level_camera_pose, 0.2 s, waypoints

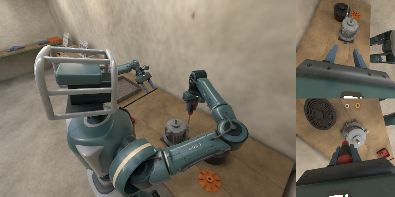R 198 540 573, -6 100 2, -95 -5 -30, 29. L -36 545 813, 46 70 -54, -76 1 -65, 48. Base. Camera 869, -6 61 79, 100 10 0
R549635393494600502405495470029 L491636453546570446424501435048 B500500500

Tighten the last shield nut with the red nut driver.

R550635393493600504400494493000
